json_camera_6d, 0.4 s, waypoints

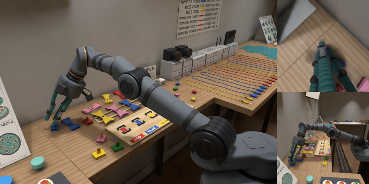R -350 111 884, -52 82 25, -61 -56 56, 27. Base. Camera 1383, 0 -91 -43
{"arm": {"position": [-0.350, 0.111, 0.884], "rotation": [-0.601, -0.137, -0.787, -0.608, -0.561, 0.562], "gripper": 0.027}, "base": [0.000, 0.000, 0.000]}

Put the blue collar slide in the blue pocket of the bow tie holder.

{"arm": {"position": [-0.352, 0.123, 0.890], "rotation": [-0.600, -0.138, -0.788, -0.607, -0.562, 0.561], "gripper": 0.011}, "base": [0.000, 0.001, 0.000]}
